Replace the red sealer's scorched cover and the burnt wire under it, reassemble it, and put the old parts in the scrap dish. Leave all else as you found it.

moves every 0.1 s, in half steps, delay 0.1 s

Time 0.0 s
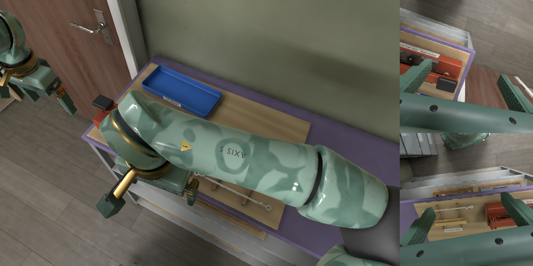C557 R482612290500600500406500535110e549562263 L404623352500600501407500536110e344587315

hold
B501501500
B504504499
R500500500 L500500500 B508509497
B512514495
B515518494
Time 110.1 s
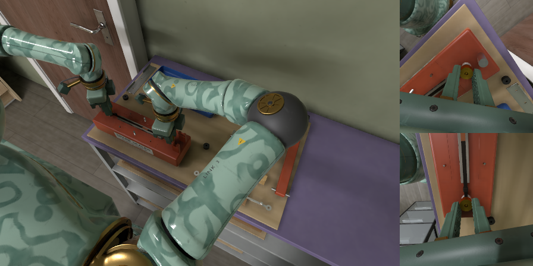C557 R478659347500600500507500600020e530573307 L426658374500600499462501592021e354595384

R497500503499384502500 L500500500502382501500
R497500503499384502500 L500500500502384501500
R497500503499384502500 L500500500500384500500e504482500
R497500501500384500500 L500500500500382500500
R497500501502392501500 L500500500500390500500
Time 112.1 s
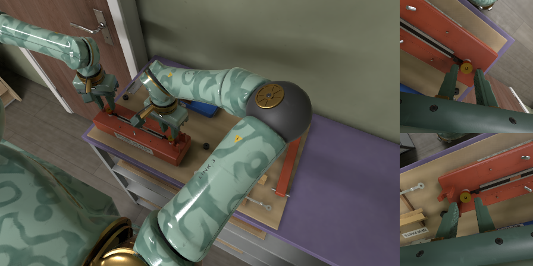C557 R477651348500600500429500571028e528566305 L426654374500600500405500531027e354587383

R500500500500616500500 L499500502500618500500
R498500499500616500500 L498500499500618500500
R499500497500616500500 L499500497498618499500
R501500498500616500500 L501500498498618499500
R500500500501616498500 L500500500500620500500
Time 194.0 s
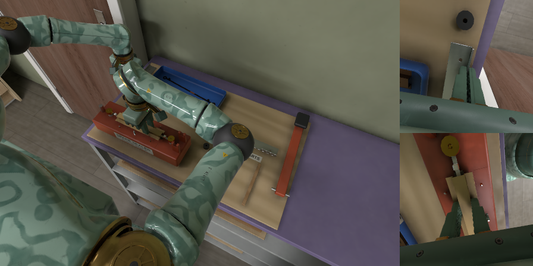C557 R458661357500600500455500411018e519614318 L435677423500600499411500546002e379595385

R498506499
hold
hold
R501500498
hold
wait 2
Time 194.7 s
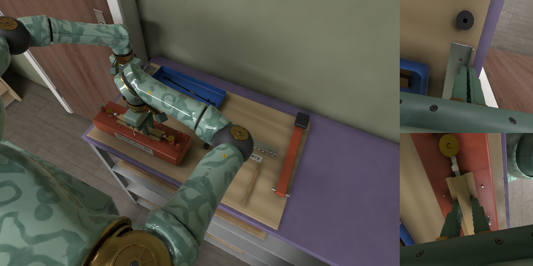C557 R458662357500600500455500411018e519615318 L435677423500600499411500546002e379595385

R498504499
R498508499
hold
R501502498500500500512
hold
hold
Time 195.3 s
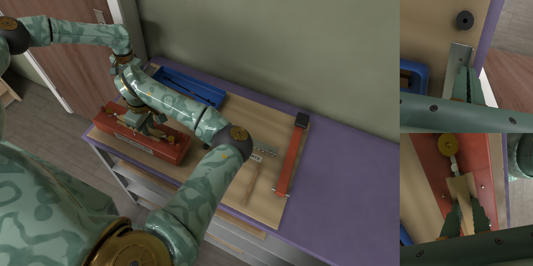C557 R458663357500600500455500411030e519616317 L435677422500600499411500546002e379595385

hold
R500496500 L501496498
R502474501500498500500 L502478496500502500500
R504452500500494500500 L503456493500506500500
R514448497500480500500 L506440481501518498500
R527456496500466500484 L509438467501528498500
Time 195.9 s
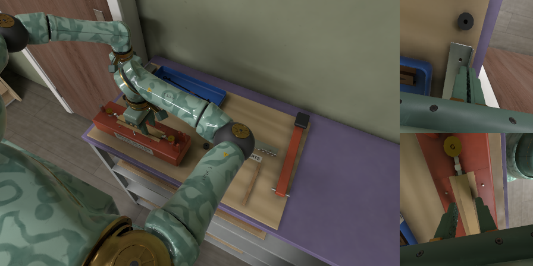C557 R459657358500600500459500409030e520610318 L435671421500600499413500549002e377590385

R545466496500448500500 L511444457500540500500
R559474498500432500500 L515452448499550502500
R576482498499414502500 L518456434500562500500
R590490497499398502500 L522458418498574499500
R594496497500390500500 L526458403498590499500e500476496
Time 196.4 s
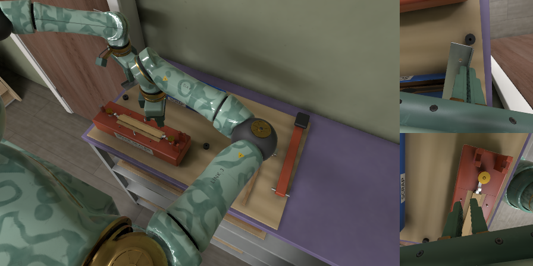C557 R475650358500600500520500402014e533599309 L439657407500600500445500583002e373583384

R594502497500388500500 L528462393500600500500
R596508498500388500500 L528470395500598500500
R594510497500388500500 L525482407497586501500
R594512497500388500500 L518494428497568501500
R596514498500388500500 L514508445498552499500
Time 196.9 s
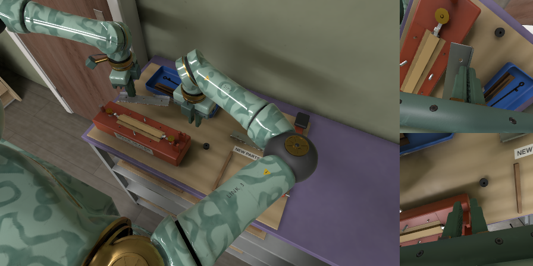C557 R501652358500600500595500469014e543592296 L446650381499600500526500597002e376580383

R594518497500388500500 L509522467498530499500
R594520497500388500500 L505530483500514500500
R590526497500394500500 L500520494
R581532496500404500500 L499506497
R568540497500420500500
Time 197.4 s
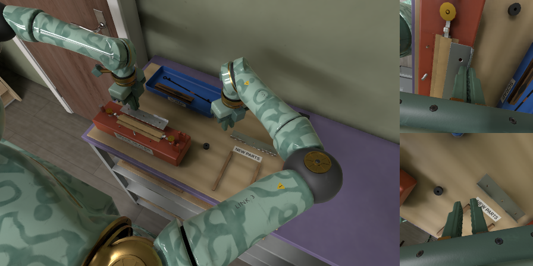C557 R524657358499600500582501557014e547591289 L448655375499600500545500589002e378584384

R550544499500438500500
R531548498501460498500 L500498500498500499500
R513546499503482499500
R503530499500494500500
hold
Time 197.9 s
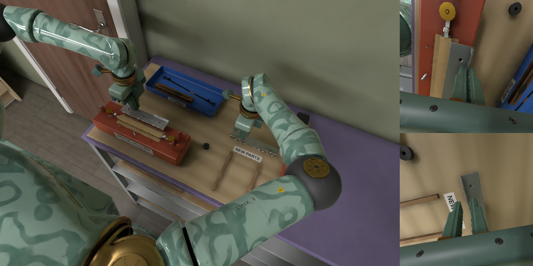C557 R536670358500600500545500589014e548596288 L448655375500600499545501589002e378584384

hold
hold
R502516496 L498500499
R502532496 L498504499
R499532497 L499508497
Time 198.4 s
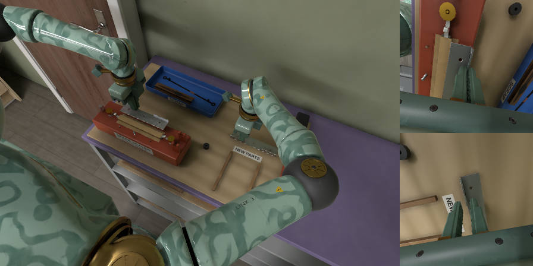C557 R537673357500600500545501589014e547598289 L448655375500600499545501589002e378585384

R498524499 L499510497
R498514499 L499512497
L498512499
L500514500
R501498498 L500514500
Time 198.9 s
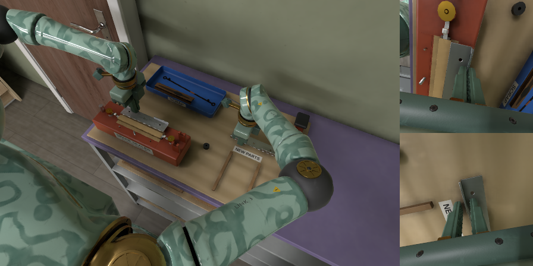C557 R536678357500600500545501589014e547600289 L448659375500600499545501589002e378587384

L499514497
L498512499
hold
hold
R500500500500502500486
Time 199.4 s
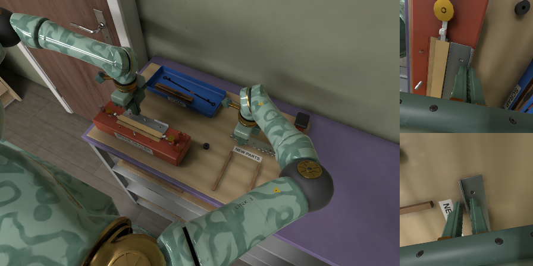C557 R536678357500600500545500589014e547600289 L448662375500600499545501589002e378588384

hold
hold
hold
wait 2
L500502500500500500512
hold
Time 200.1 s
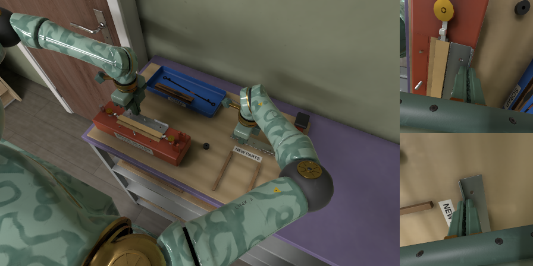C557 R536678357500600500546500589002e547600289 L448662375500600499545501589002e378588384

hold
hold
R498486499 L498488499
R496464500 L498468499501496498500
R487444499 L493462508501484498500
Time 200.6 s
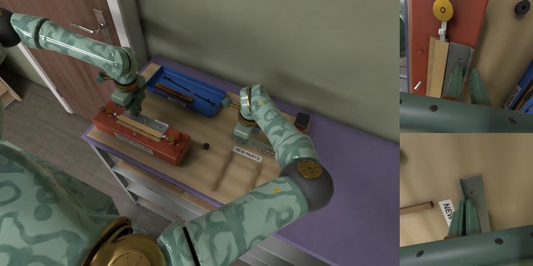C557 R536676357500600500546501589002e548598288 L448660375500600499544501590014e378587384

R477436499 L485470522500464500500
R463438500 L475486540499438502519
R452444500500500500500 L467498556499416502500
R437450500 L461508564502402501500
R420452500 L458514567502394501500e471480497
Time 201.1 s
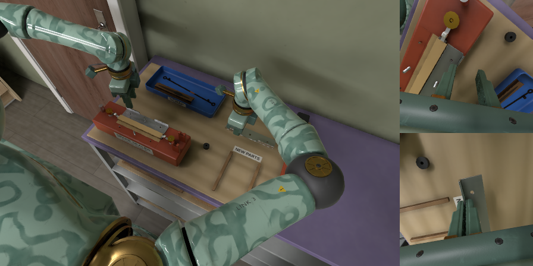C557 R527660357500600500546500589002e547590289 L442656385500600499493501600033e371582384

R404458502 L459518565500396500500
R393466502500498500500 L463522559500406500500
R385472501 L469528550502420501500
R382478500 L475532540502436501500
R379480501 L482536527502456501500
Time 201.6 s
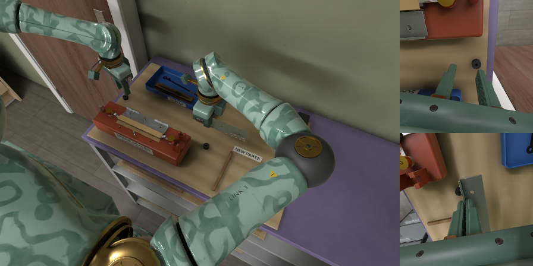C557 R500651357500600500545500589002e540586299 L432662401500600499419500558033e367581384

R381480501 L490538513500478500500
R381480501 L497530503500492500500
R381482501 L498514499
R382484500
R382488500
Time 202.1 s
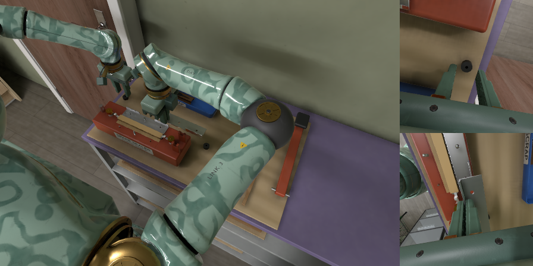C557 R467646357500600500545500589002e524584315 L430670404500600499411500545033e367584384

R385496501
R396504501
R416516500e436518535
R439528501e453526524
R463538500e470528516
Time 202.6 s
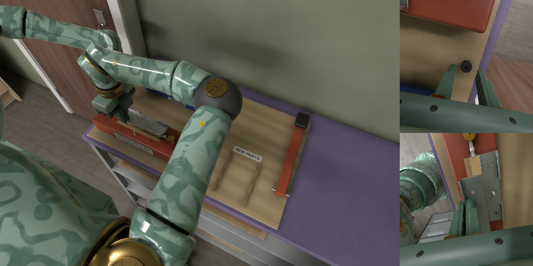C557 R440648356500600500545500589002e505587326 L430669404500600500411500545033e367584384

R481542499e485530509
R494534500e493524506
Re497514503
R501502498501498498500
R501498498
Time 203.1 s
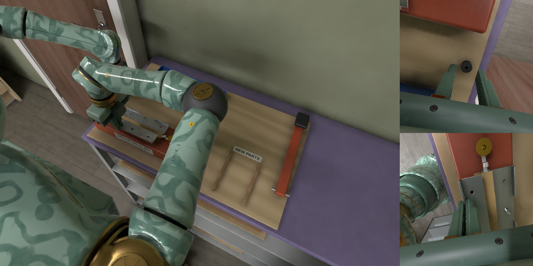C557 R436656356499600500545500589002e503592327 L430669404500600499411500545033e367584384

hold
R501500498 L500508500
R502502494 L501522503
R502506494 L499530502
R502508496 L500528500
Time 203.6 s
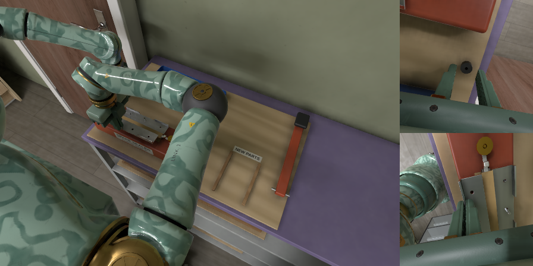C557 R436656356500600500544500590002e503593327 L430673404500600499411500545033e368587385

R501510498 L501518498
R500512500 L501506498
R500514500
R501514498
R501514498 L498500499
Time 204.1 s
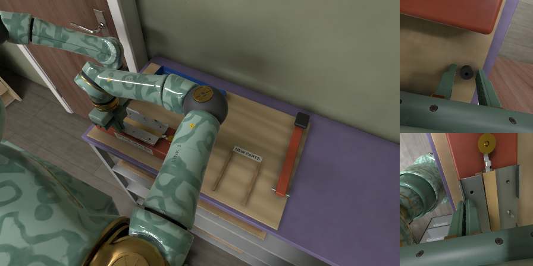C557 R436660356500600500544500590002e503595328 L430676404500600499411500545033e368588385

R499512497
R498508499
R500504500
hold
hold
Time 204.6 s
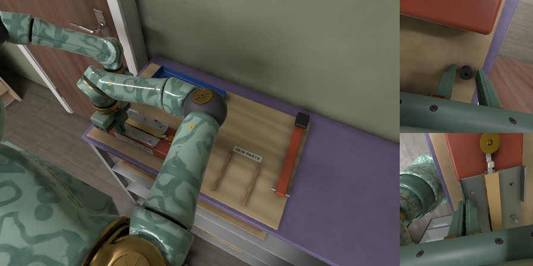C557 R436662356500600500544500590002e503596328 L430676404500600500411500545033e368589385

L500498500500500500467
hold
hold
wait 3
R501500498500500500512
hold
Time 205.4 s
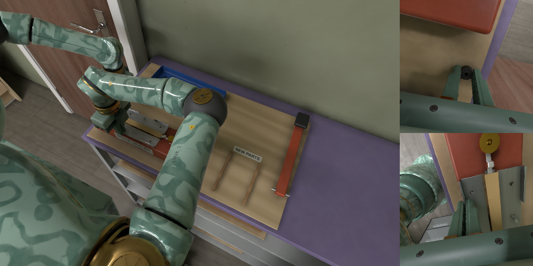C557 R436662356500600500544500590009e503596328 L430676404500600499411500545020e368589385

hold
hold
R500486500
R503464499
R516452498
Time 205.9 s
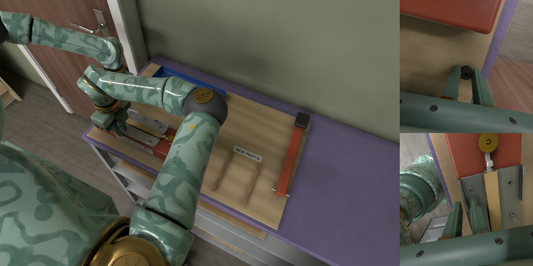C557 R437659356500600500544500590014e504594327 L430676404500600499411500545020e368588385

R535456495
R557466493500502500519 L502490496
R577472492 L504472495500496500500
R597478490 L509458489500490500500
R615484488 L516452476500484500500
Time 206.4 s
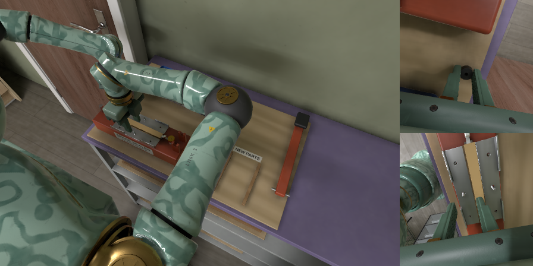C557 R454650354500600501545500589033e518587320 L431671403500600500409500542020e368585384

R624488488 L523452464500476500500
R626492486 L530452454500468500500
R620496486 L538452444500460500500e525464493
R608498488 L547452433500452500500
R594504491498500499500 L552454426500446500500
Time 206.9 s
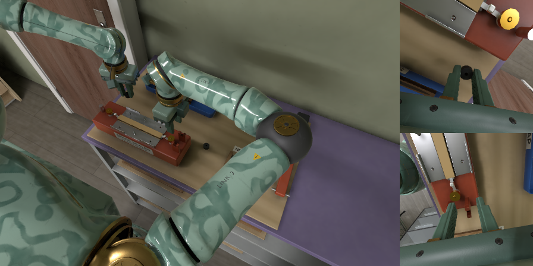C557 R486648352500600501545500589033e539585301 L440658390500600500401500510020e374574382

R578514493 L554456420498442499500
R563528493 L550462423498444499500
R552540495 L545470432500448500500
R538550496 L538484444500458500500
R527562496 L529496456498468499500
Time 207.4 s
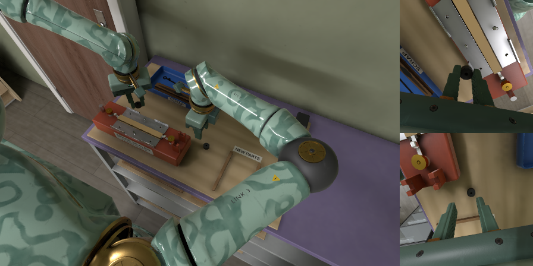C557 R503657351499600500545500589033e545589293 L453650371500600501407500462020e389561374

R519566497 L518512471498478499500
R507562499 L509526484501488498500
R502546501 L502526494
R500520500 L501512498
hold
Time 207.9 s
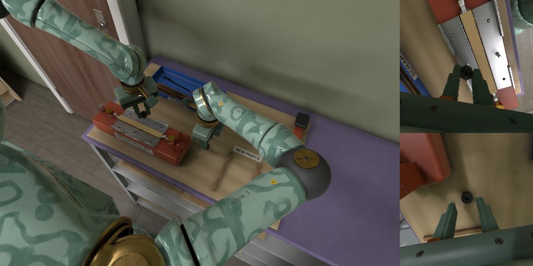C557 R506671351500600500545500589033e545596293 L456654367500600500412501453020e394562373

R499498497
hold
R500508500 L498500499
R499522502 L496502500
R497528501 L494506500
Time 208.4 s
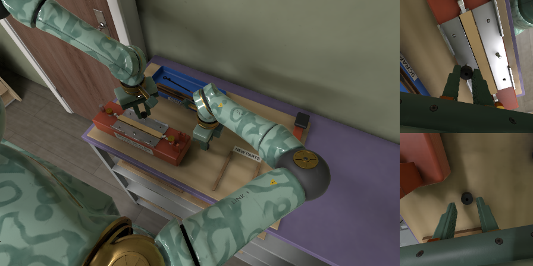C557 R506673351500600500545500589033e545598293 L456655367500600500412501453020e394562373

R497526501 L496510498
R498518499 L498512499
R500508500 L500512500
L500508500
hold
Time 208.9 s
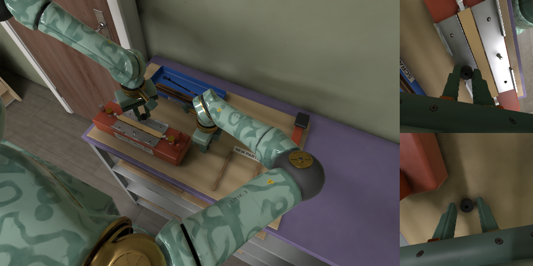C557 R506677351500600500545500589033e545600294 L455658367500600500412501453020e394564373

L499500497
R499498497500500500467
hold
hold
hold
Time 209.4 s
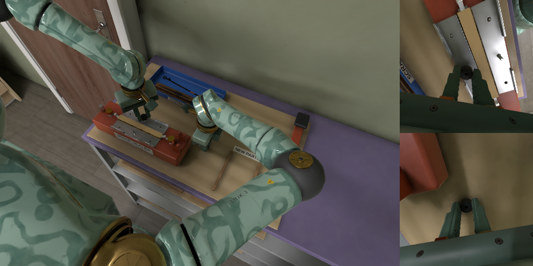C557 R505677351500600500545500589020e545600294 L455658367501600500412501453020e394564373

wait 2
L500504500
L500510500
L498510499
L498508499500508500500
L498504499499546502500
L498504499499590502500
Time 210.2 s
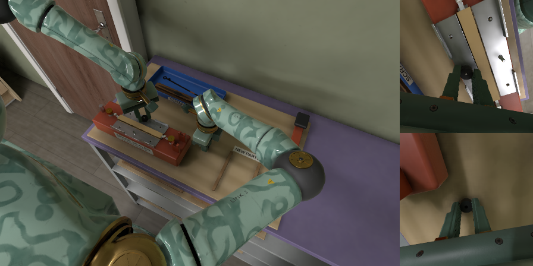C557 R506677351500600500545500589020e545600294 L455660367500600500409501459020e394566375

L498504499500610500500
L498504499498614499500
L498504499498614499500
L498504499500614500500
L498504499500614500500
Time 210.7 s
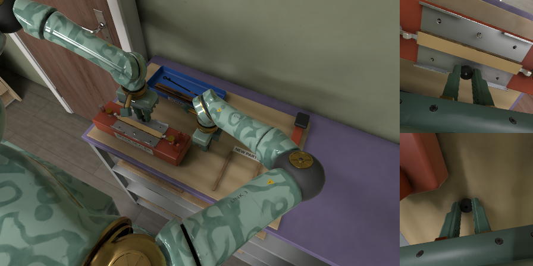C557 R505677351500600500545500589020e545600293 L455660367500600500417500556020e389578380

L499504497500614500500
L499504497500614500500
L499504497500616500500
L497504497500616500500
L497504497499614502500
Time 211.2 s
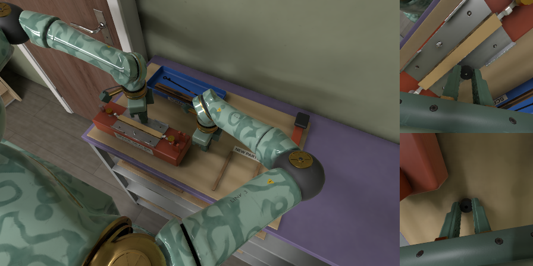C557 R505677351500600500545500589020e545600294 L455660367500600500508500600020e386588383

L497504497499614502500
L497504497498616499500
L497504497498616499500
L497504497499616502500
L497504497499614502500
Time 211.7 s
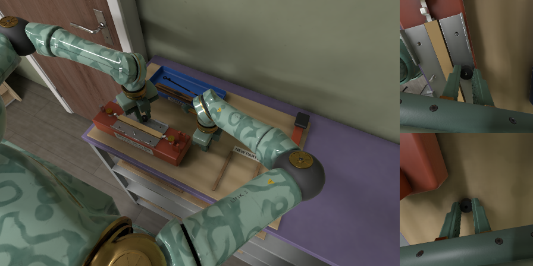C557 R506677351500600500545500589020e545600293 L456659367500600500591500541020e385597384

L497504497497614501500
L497504497497616501500
L497504497500616500500
L495504496500614500500
L495504496497614501500
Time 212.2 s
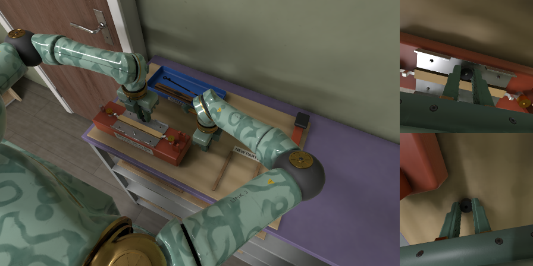C557 R506677351500600500545500589020e545600293 L456659367500600501580500440020e385606383

L495504496497614501500
L495504496499616502500
L495504496499616502500
L495504496497608501500
L495504496497568501500
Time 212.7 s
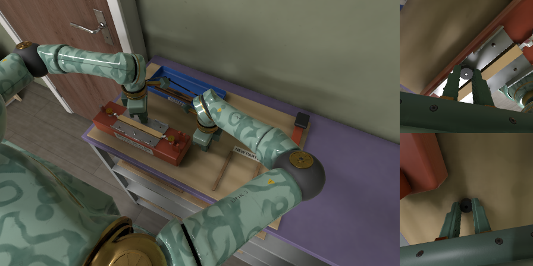C557 R506677351500600500545500589020e545600293 L456659367500600501488501401020e385615382

hold
L495504496499506502500
hold
L495504496499502502510
hold
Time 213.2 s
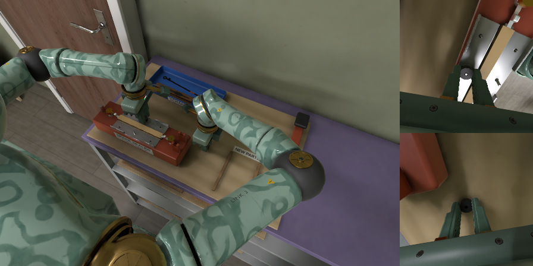C557 R506677351500600500545500589020e545600294 L456659367500600501468501405020e385616382

L496502498500500500500
hold
L500498500500492500500
L500498500500452500500
L500498500500408500500
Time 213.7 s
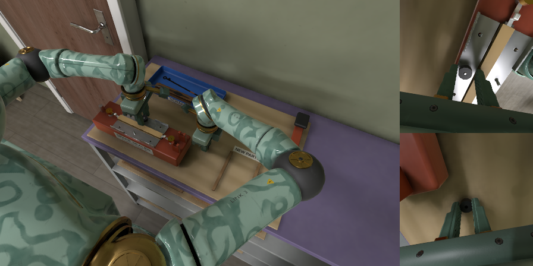C557 R505677351500600500545500589020e545600294 L455660367500600500474500403030e385615382

L500498500500386500500e498470506
L500498500500382500500
L498498499500382500500
R500500500 L499496502502384501500
L499496502502384501500
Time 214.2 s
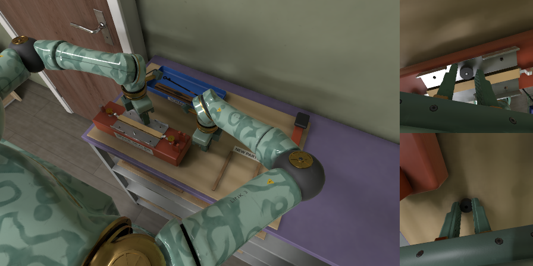C557 R505677351500600500545500589020e545600294 L455660367500600500571500430030e384605384

L500496500500382500500
L499498497500384500500
L498498499500384500500
L500498500500384500500
L500498500500384500500
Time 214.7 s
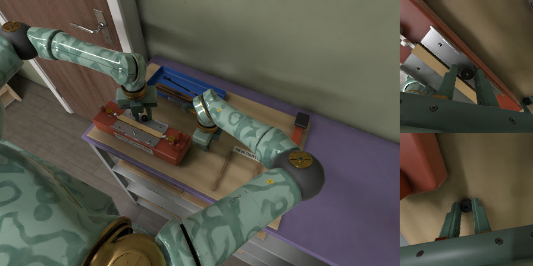C557 R506677351500600500545500589020e545600294 L455660367500600500595500532030e385595384

L501498498500384500500
L501498498500384500500
L498498499500384500500
L498498499500382500500
L501498498499384502500
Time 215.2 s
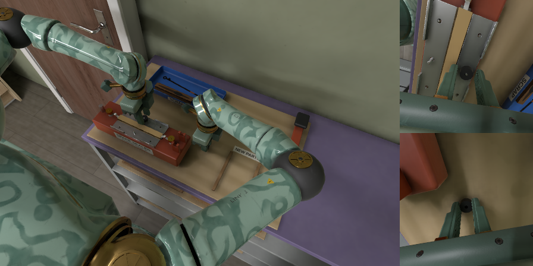C557 R506677351500600500545500589020e545600294 L455660367500600500515500599030e387585382

L501500498499384502500
L500500500500384500500
L498498499500382500500
L498498499500384500500
L500498500500384500500
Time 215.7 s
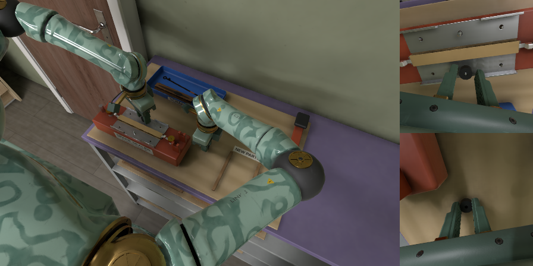C557 R506677351500600500545500589020e545600294 L455660367500600500418500558030e390575379

L501498498500384500500
L500498500500392500500
L500498500500432500500
L500498500500476500470
hold
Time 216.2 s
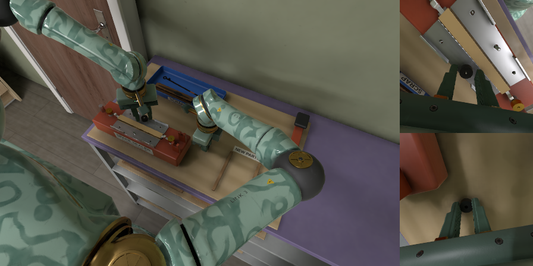C557 R506677351500600500545500589020e545600294 L455660367500600500403500477028e393568375

hold
hold
L498498499500510500500
L498498499500550500500
L498500499500592500500
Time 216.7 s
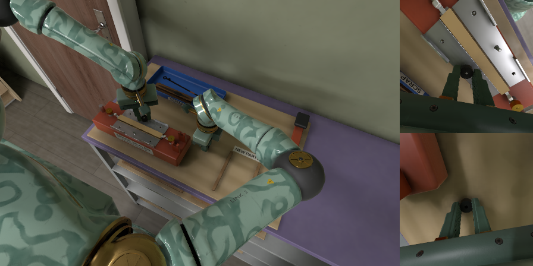C557 R506677351500600500545500589020e545600294 L455660367500600500400500492021e392569376

L498500499500612500500
L496500498500616500500
L496500498500616500500
L496500498500618500500
L496500498500618500500
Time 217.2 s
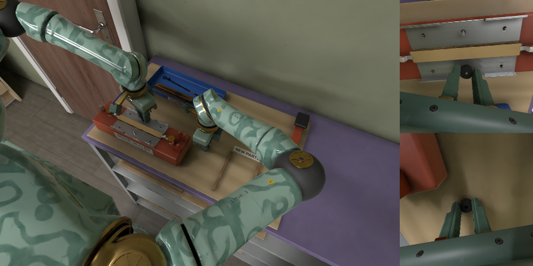C557 R506677351500600500545500589020e545600294 L456659367500600500446500584021e388580381

L496500498500618500500
L496500498499616502500
L496500500499616502500
L496500500500616500500
L496500500500618500500
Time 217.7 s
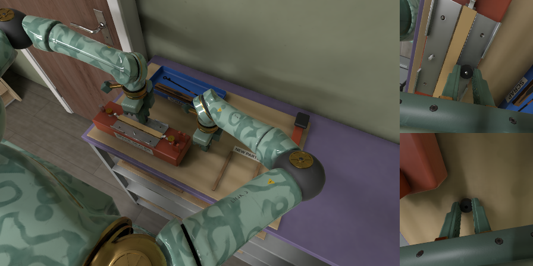C557 R506677351500600500545500589020e545600294 L456659367500600500550500586021e386591383

L496500500500618500500
L496500500500616500500
L496500500500616500500
L496500500500616500500
L496500500500618500500
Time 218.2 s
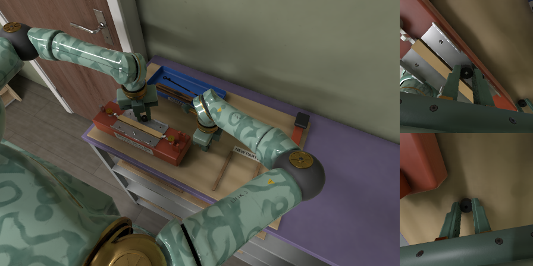C557 R506677351500600500545500589020e545600294 L456659367500600500600500495021e385600384

L496500500500618500500
L496500500500618500500
L496500500500618500500
L497500501500618500500
L498500499500616500500
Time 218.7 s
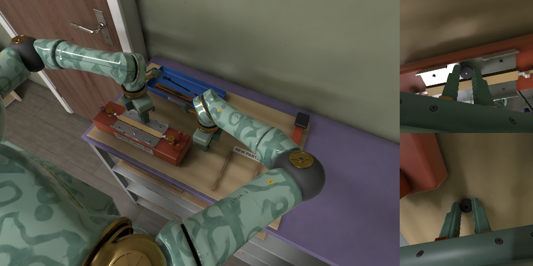C557 R506677351500600500545500589020e545600294 L455659367500600500540500408021e384610383

L498500499500616500500
L496500498500608500500
L496500498500568500500
L496500498500524500500
hold
